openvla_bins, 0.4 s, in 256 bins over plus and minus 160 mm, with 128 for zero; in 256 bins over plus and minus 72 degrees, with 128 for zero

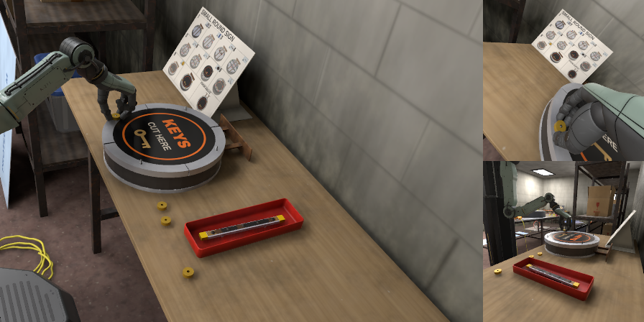R -386 -146 1466, -16 79 59, 75 -28 59, 21, tips 19 34 149, 31 74 150, 8 74 150, -13 49 80. Base. Camera 908, 16 -79 -59

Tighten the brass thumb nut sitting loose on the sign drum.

128 128 128 127 134 133 5 129 140 125 127 122 126 128 122 126 128 128 123 128 128 128
